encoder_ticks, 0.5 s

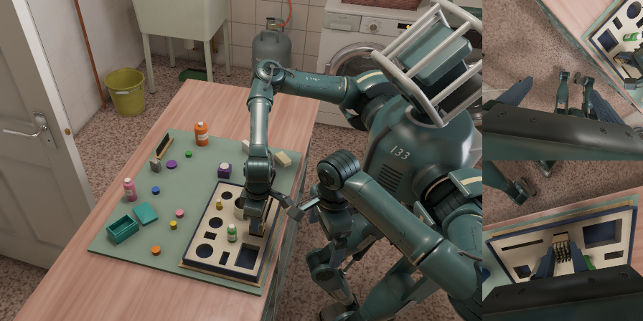R joints 104 16 -111 94 -76 73 -77, 444 -27 80, -1 0 -100, 50 87 0, 28. L joints 126 52 -96 115 -61 101 -116, 363 206 278, 0 0 -100, 0 -100 0, 110. Torso joints 388. Base. Camera 663 706 1024, -17 -71 -68, -97 24 -1
3236,2232,787,3121,1179,2876,1177,28,3477,2642,952,3353,1355,3193,730,110,388,0,0,2048

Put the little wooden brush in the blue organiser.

3226,2231,781,3120,1169,2868,1180,23,3477,2642,952,3353,1355,3193,730,110,388,0,0,2048
